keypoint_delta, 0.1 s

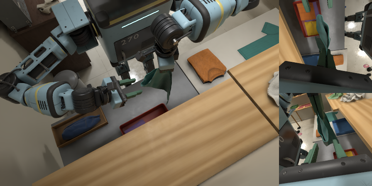R -51 621 277, 79 44 42, 46 0 -89, 46. L 58 587 334, 2 100 1, -10 0 100, 3. Base. Camera 1045, -5 93 37, 100 6 0

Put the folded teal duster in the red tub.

R514507508500500500500500500 L500500500499500504500500495 B500500500
